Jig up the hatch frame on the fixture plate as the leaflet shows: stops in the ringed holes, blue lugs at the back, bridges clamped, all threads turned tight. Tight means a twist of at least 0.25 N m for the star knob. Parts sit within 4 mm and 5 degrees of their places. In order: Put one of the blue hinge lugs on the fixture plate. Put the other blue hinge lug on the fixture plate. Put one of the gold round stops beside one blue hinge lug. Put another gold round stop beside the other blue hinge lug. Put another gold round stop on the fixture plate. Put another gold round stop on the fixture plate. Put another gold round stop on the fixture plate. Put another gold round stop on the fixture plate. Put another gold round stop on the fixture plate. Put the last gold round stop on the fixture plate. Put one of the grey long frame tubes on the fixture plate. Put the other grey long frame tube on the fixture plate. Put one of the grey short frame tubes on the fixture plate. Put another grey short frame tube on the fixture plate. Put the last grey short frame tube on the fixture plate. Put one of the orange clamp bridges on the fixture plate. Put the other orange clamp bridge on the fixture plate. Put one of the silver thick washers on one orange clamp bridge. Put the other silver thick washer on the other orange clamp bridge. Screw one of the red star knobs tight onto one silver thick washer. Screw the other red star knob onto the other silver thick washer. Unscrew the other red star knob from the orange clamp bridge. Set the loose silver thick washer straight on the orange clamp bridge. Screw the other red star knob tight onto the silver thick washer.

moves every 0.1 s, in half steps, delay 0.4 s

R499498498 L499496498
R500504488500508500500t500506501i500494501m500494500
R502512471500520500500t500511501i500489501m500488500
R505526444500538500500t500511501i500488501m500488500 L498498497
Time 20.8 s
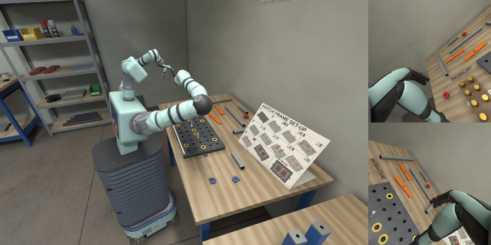C533 R508629510500600500587500549080t513490603i518589604m503590605e509592427 L457616599500600500413500451080t513510603i518411604m503410605e376604616

R510542416500558500500t500512500i500489500m500488500
R514552398500570500500t500504500i500498500m500499500
R513556389500578500500t501517500i500490500m500494500
R514558386498582501500t500503500i500497500
R515560388497582499500t500510500i500494500
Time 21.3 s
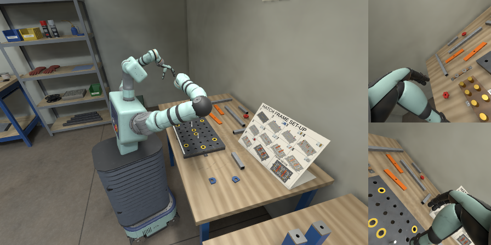C533 R509635499500600500597500522062t513502605i518576606m503577605e508593421 L457616599500600500413500451080t513510603i518411604m503410605e376604616

R515560388497582499500t501522495i500485498m500490498
R514560386497582499500t500497500i500501500m500499500
R514560386498580501500
R514560386498578501500
R514560386497566499500
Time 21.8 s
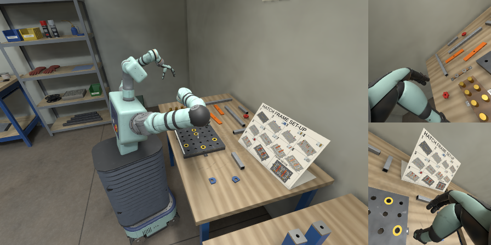C533 R514652468500600501586501449039t513516604i518566606m503570605e504597407 L457616599500600500413500451080t513510603i518411604m503410605e376604616

R514560386497548499500
R514560386497530499500
R514558386
R512556395
R512554411
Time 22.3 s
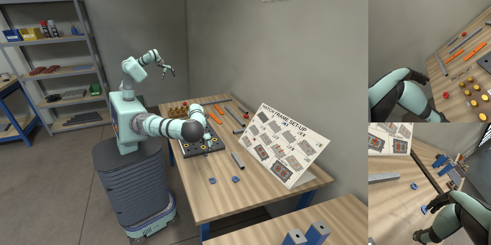C533 R518669438500600500538501408049t513508605i518571606m503570605e494604390 L458616599500600500413500451080t513510603i518411604m503410605e376604616

R508544438
R504528466
R500514484
hold
R497498499
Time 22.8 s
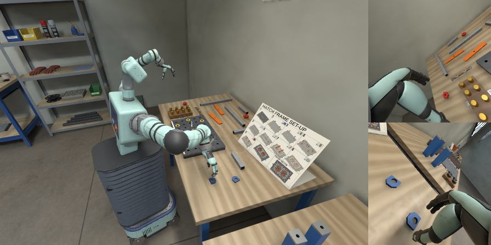C533 R522685413500600500533500406050t513508605i518571606m503570605e481605380 L457616599500600500413500451080t513510603i518411604m503410605e376604616

hold
hold
hold
hold
R498494501
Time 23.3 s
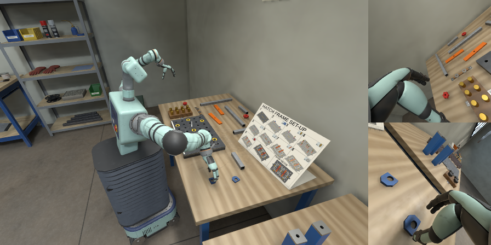C533 R522687411500600500533500406050t513508605i518571606m503570605e480605379 L457616599500600500413500451080t513510603i518411604m503410605e376604616

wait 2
R497498499
R499508498502502499500
R499520498
R499532498500504500500
R498540501t500503500i500498500m500497500
R498536501t500504500i500496500m500496500
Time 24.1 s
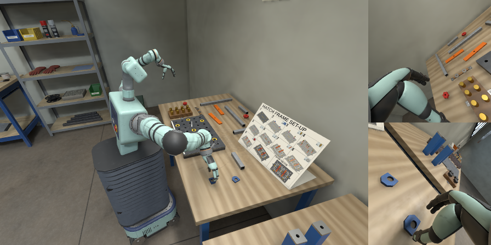C533 R522687411500600500533500406050t513508605i518571606m503570605e481605379 L457616599500600500413500451080t513510603i518411604m503410605e376604616

R498524501t500500499i500499500m500499500
R497510499t500505500i500497500m500498500
Rt500501500
Rt500505500i500496500m500498500
Rt500511498i500492499m500495499
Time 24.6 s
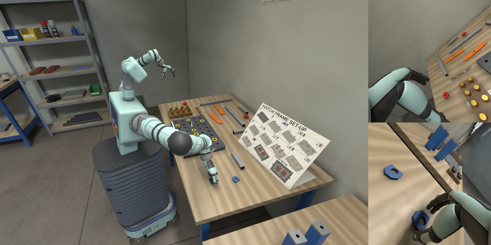C533 R522697411500600500531500405045t513510605i518568606m503568605e486608382 L458616599500600500413500451080t513510603i518411604m503410605e376604616

Rt501516497i500488498m500494499
Rt501516497i500488498m500494499
Rt501513498i499489498m500493499
hold
Ri499489498m500493499
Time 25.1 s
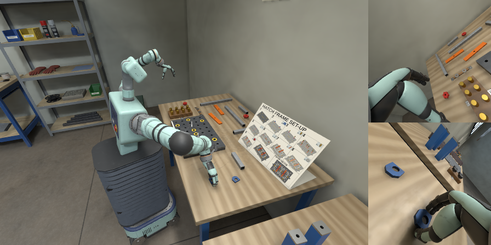C533 R522697411500600500531500405035t513517604i518565605m503565605e486608382 L457616599500600500413500451080t513510603i518411604m503410605e376604616

Rt500513497i500489498
R499496498
R497488499
R498474501
R499452503500502500500
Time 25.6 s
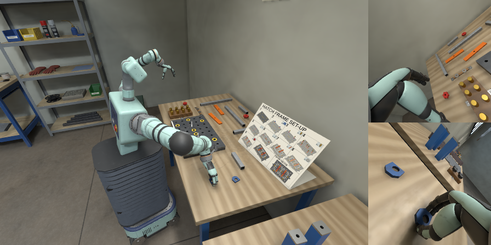C533 R522697411500600500531500405031t513519604i517563605m503563605e486608382 L457616599500600500413500451080t513510603i518411604m503410605e376604616

R502438508500504500500
R514438524500510500500
R524448542500518500500
R536460560500526500500
R543470572500528500500e573510560
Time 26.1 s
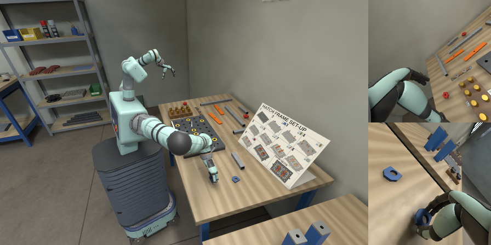C533 R522690411500600500530500405031t513519604i518562605m503563605e482605380 L458616599500600500413500451080t513510603i518411604m503410605e376604616

R541472573501528502500e569506565
R537470566500526500500e557500564
R528476549500520500500e542504550 L495496498
R518482531500512500500e526502534
R508490514
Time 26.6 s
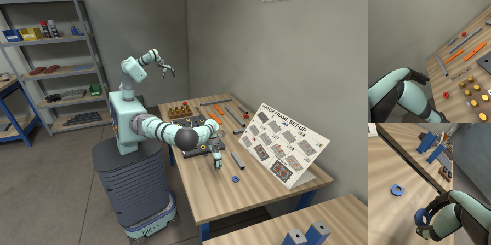C533 R532679426500600500510500400031t513519604i518562605m503563605e497607392 L458616599500600500413500451080t513510603i518411604m503410605e376604616

R499496503501502497500
hold
hold
hold
hold
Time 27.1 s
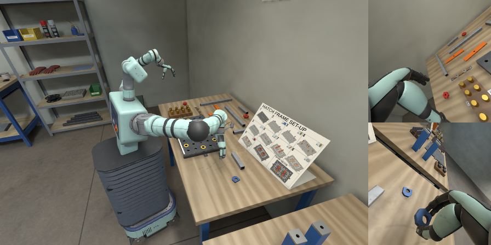C533 R537675436499600500496500400031t513519604i518562605m503563605e503607400 L457616599500600500413500451080t513510603i518411604m503410605e376604616

hold
hold
R496496498
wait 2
R499498498
B500502504
B501509514
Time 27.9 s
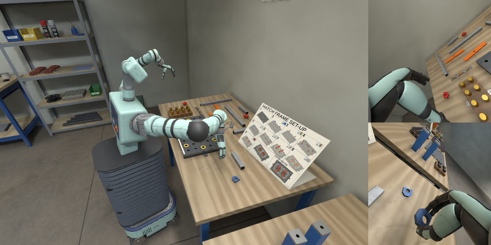C533 R537675436500600501496501400031t513519604i518562605m503563605e502607399 L457616599500600500413500451080t513510603i518411604m503410605e376604616

B503519529
B504529544
B504536555
R493492508 B504542563
B504545568
R497496495500500500500 B504545569
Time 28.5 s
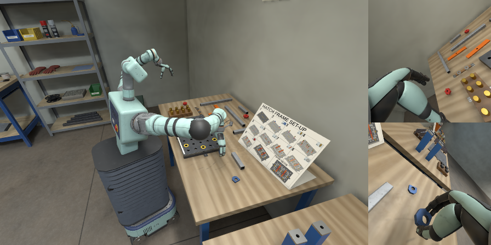C533 R538675449500600501502501400031t513519604i518562605m503563605e506607416 L448615607499600501416500446080t513510603i518411604m503410605e361605621

B504543566
B504539560
B504532550
B503523536
B502514521
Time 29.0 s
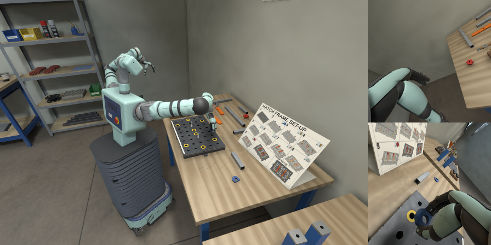C533 R530675508500600500527500404031t513519604i518562605m503563605e508607467 L404616639500600500432500427080t513510603i518411604m503410605e317604629

hold
hold
hold
hold
hold
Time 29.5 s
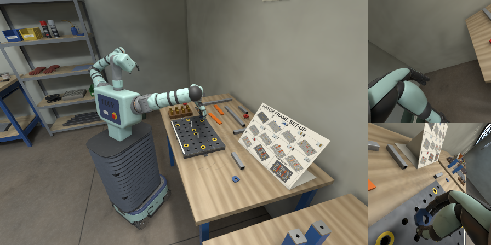C533 R519674539500600500540500408031t513519604i518562605m503562605e504607490 L375616651500600500443500418080t513510603i518411604m503410605e296604630

hold
hold
hold
R501508513500506500500
R502518531500512500500
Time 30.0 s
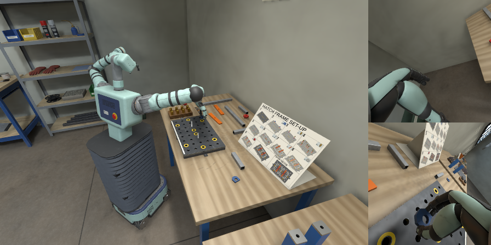C533 R520675539500600500540500408031t513519604i518562605m503562605e504607491 L376616651500600500443500418080t513510603i518411604m503410605e296604630

R502532547500516500500
R501542555500518500500
R500536541499514498500
R500522521501508497500
R498508505
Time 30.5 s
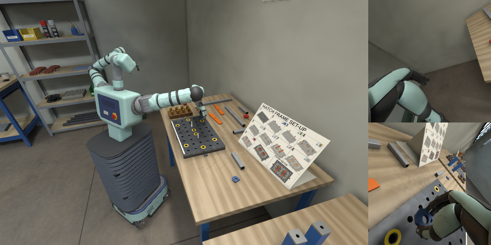C533 R520678543500600500534500406031t513519604i518562605m503562605e506611499 L377616650500600500443500418080t513510603i518411604m503410605e296604630

hold
hold
hold
R499498498
hold
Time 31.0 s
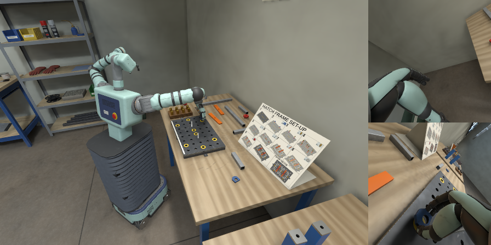C533 R521686551500600500526500403031t513519604i518562605m503562605e507615506 L377616650500600500443500418080t513510603i518411604m503410605e296604630

R497500499501500502500
R497506502499498503500t501514497i499491499m500493498
R497510502499498503500
R498512501
R500508500500498500500t501507498i500495499m500497499
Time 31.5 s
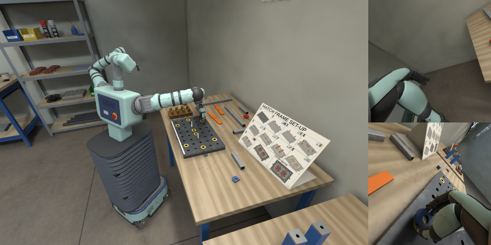C533 R520686551500600500526500403031t513519604i518562605m503562605e507615506 L377616651500600500443500418080t513510603i518411604m503410605e296604630

R500502500t500501500i501500500m500501500
Rt500499500i501501500
Rt500499500i500502500m500502500
Rt500498500i500502500m500502500
Rt500498500i500503500m500503500
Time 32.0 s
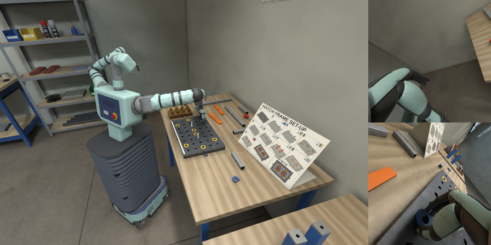C533 R520689552498600499527500404032t513518604i517562605m503562605e507617508 L377616651500600500443500418080t513510603i518411604m503410605e296604630

Rt500494500i500505500m500504500
Ri500503500
Ri500502500
hold
R499492498
R499480498
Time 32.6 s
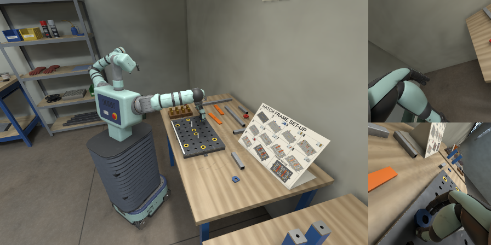C533 R520689552498600499528500404041t513513604i518567605m503567605e507617508 L377616651500600500443500418080t513510603i518411604m503410605e296604630

R498464497500502500500t500498500i500502500m501502500
R499450494500506500500
R504448486500520500500t500498500i500502500
R509456474500540500500m500501500
R513468463500558500500
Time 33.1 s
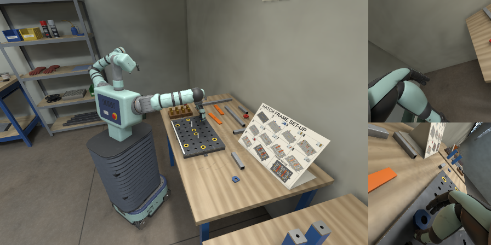C533 R520686552499600500527500404045t513510604i518568605m503568605e507615507 L377616651500600500443500418080t513510603i518411604m503410605e296604630

R516482454500570500500
R515490457500564500500
R510492469499546498500
R504494482499526498500
R501496493498510501500
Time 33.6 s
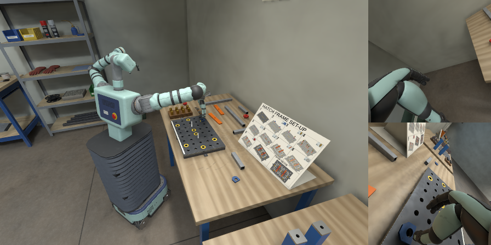C533 R523676546499600501492500400049t513508604i518570605m504570605e506611501 L376616651500600500443500418080t513510603i518411604m503410605e296604630

R499496498
hold
hold
B499498498
B496490493
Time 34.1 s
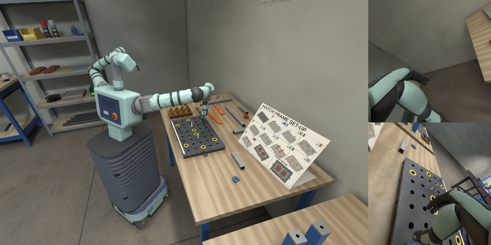C533 R525675540499600500462500408049t513508604i518570605m504570605e506612498 L377616650500600500443500418080t513510603i518411604m503410605e296604630

B492480486
B488470479
B483460472
B480452466
R501498493502500499500 B477447461
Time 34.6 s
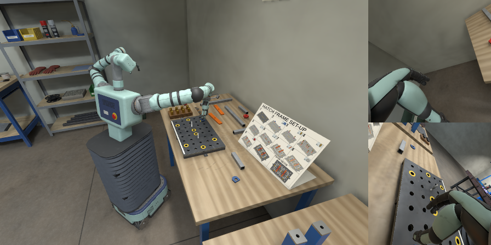C533 R526674536499600499461499408049t513508604i518570605m504570605e508612491 L379616649500600499442500419080t513510603i518411604m503410605e301604627

B475443459
B475441458
B475442457
B475444459
B477448462
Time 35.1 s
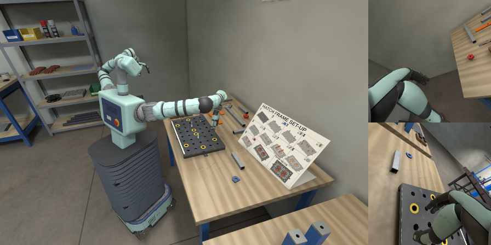C533 R542675492499600500449500414049t513508604i518570605m504570605e518612447 L410616622500600500432500427080t513510603i518411604m503410605e331604610

B480453466
B484461472
B488470479
B492480486
B496491493
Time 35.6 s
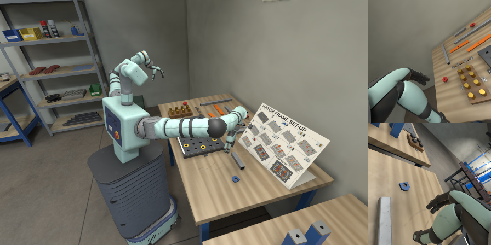C533 R552675436499600501437500423049t513508604i518570605m504570605e522612398 L443615585500600500422500438080t513510603i518411604m503410605e361604587

hold
hold
hold
hold
hold
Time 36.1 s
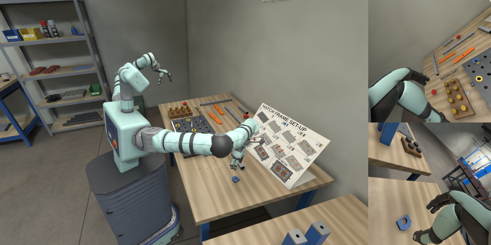C533 R554675415499600501432500426049t513508604i518570605m504570605e522612383 L453616570500600500418500443080t513510603i518411604m503410605e370605579

hold
hold
hold
R497510495500512500500
R498526485500524500500
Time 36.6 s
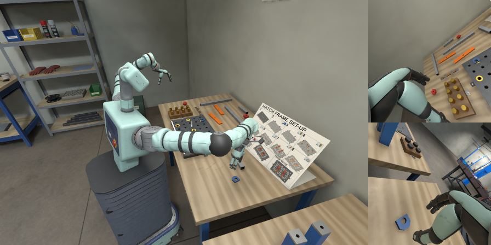C533 R554675416499600501432500426049t513508604i518570605m504570605e522612383 L453616571500600500418500443080t513510603i518411604m503410605e370604579

R500542479499532498500
R500550479499536498500
R499540487499526498500
R499522494500512500500
R498508497
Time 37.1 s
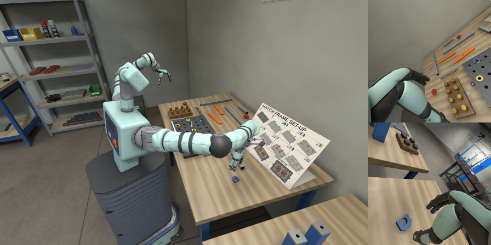C533 R554679414500600500424500435049t513508604i518570605m504570605e522616381 L453616571500600500418500443080t513510603i518411604m503410605e370604579

hold
hold
hold
R497508499501502497500
R497520499
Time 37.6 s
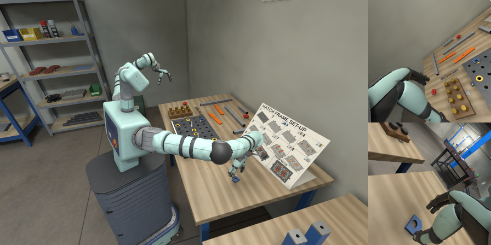C533 R554687411500600500414499448049t513508604i518570605m504570605e522620381 L453616571500600500418500443080t513510603i518411604m503410605e370604579

R496530498500502500500
R496538498500502500500t500503500i500497500m500497500
R496534498t500504500i500498500m500499500
R497522499t500509500i500495500m500498500
R497510499t500501500i500499500
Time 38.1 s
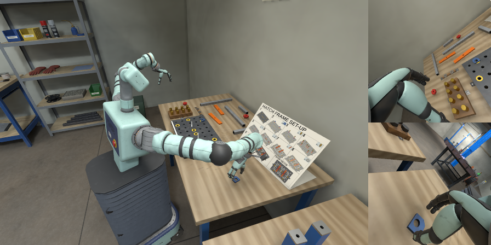C533 R554692411500600500414500449049t513508604i518570605m504570605e522622381 L453616571500600500418500443080t513510603i518411604m503410605e370604579

Rt500506500i500495500m500497500
R498502501t500498500i500499500m500498500
hold
hold
R500500500t500502500i499497500m500497500
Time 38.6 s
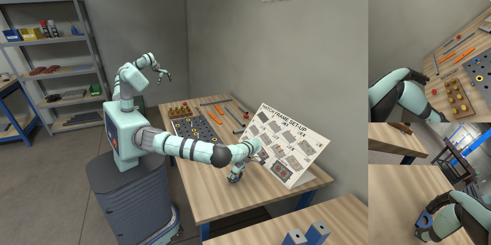C533 R553697411500600500414500450041t513514604i518567605m504568605e522625381 L453616571500600500418500443080t513510603i518411604m503410605e370604579

Rt500504500i499495500m500495500
hold
Rt500504500m500496500
Rt500504500i500495500m500495500
R499496498t500499500i500495500m500501500
R499486498i500494500m500501500
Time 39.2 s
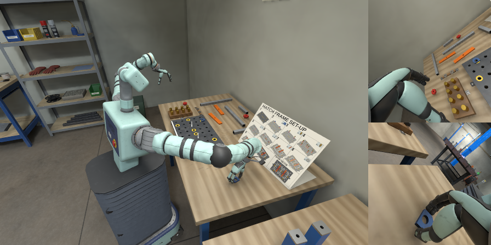C533 R553697411500600500414500450037t513515604i518567605m504563605e523626382 L453616571500600500418500443080t513510603i518411604m503410605e370605579

R498472501i500494500
R496454509500506500500t500506499i500498499m500498499
R491442521500516500500t501512498i500495498m500495499
R488452548500532500500t501517497i500492498m500493499
R482472574500550500500t500501501i500497501m500497501
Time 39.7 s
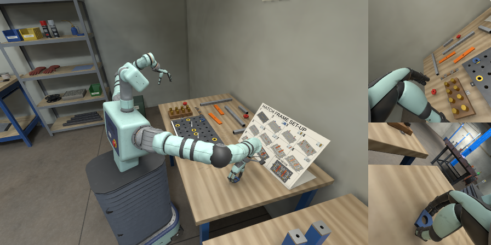C533 R554695411501600500414500450034t513515605i518560606m504563605e522624381 L453616571500600500418500443080t513510603i518411604m503410605e370604579

R479486592500562500500t499499501m500497501
R476492601500568500500t499499502i500499501m500496501
R474494604503570501500i500495500m500495500
R472494605503570501500t500504500i500494500m500495500
R474494604503572501500t500505500i500495500m500495500
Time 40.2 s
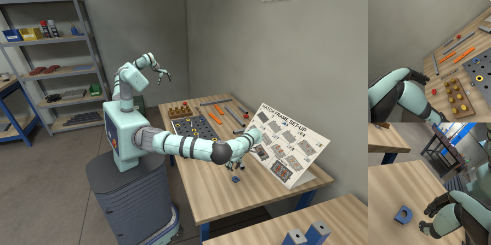C533 R551685424501600499403501478017t513526603i518554605m504557605e523624384 L453616571500600500418500443080t513510603i518411604m503410605e370604579

R475496606503572501500t500505500i500495500m500495500
R475496606502572499500t500504500i500494500m500495500
R475494606503572498500t500505500i500494500m500494500
R475494606503572498500t500505500m500494500e497550527
R475496602503570498500t500505500m500495500
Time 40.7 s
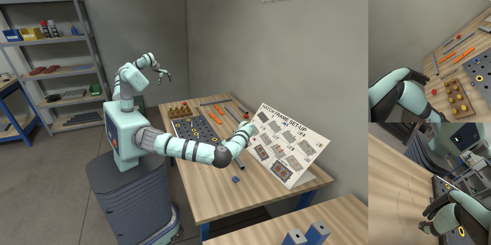C533 R544684453500600498410501543009t513528605i518549605m504551606e525636389 L453616571500600500418500443080t513510603i518411604m503410605e370604579

R478500591504562500500t500503499i500496499m500498499
R481506575504550500500t501510496i499492497m500497498
R487510546503530498500t501514495i499490496m500495498
R493510520502514499500t501508497i499494498m500497499
R496506505502506499500t501503499i500497499m500499500
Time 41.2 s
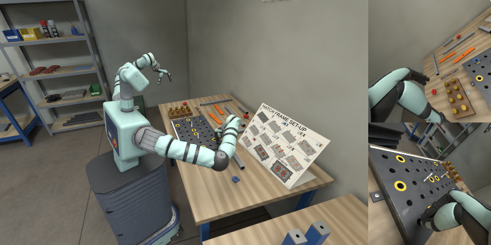C533 R538683482500600498455502589000t513534605i518543606m504543606e524647397 L453616571500600500418500443080t513510603i518411604m503410605e370604579

Ri499497499
Ri500497499
hold
R501496497500498500500t501503499i500498499
R504490482500488500500t500496500i500505501m500507501
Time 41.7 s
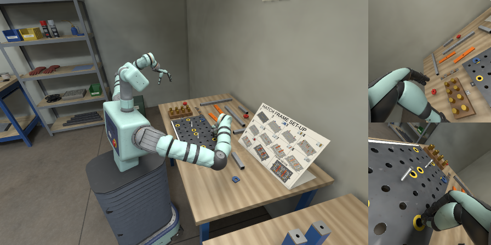C533 R536686491500600499474501597000t512535604i518542605m503541605e524650400 L453616571500600500418500443080t513510603i518411604m503410605e370604579

R506484462500474500500t500482501i501519502m500515501
R514482432500454500500t500474500i502530501m500524500
R521482403500436500500t500477500i500526500m500519500
R524486388500426500500i499517498m500516500
R526492380498422501500t501495500i498506498m500509500
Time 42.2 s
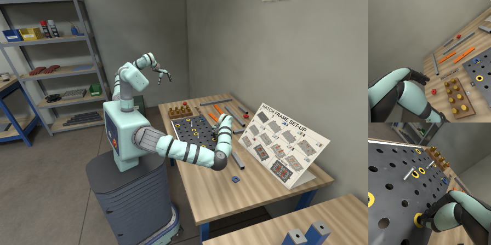C533 R537684487500600500465501594003t512530605i518545606m503547606e524648398 L453616571500600500418500443080t513510603i518411604m503410605e370604579

R527496377498418501500t501498500
R528496379498418501500
R525496378497420502500
R525498378497420502500
R527498377497420499500
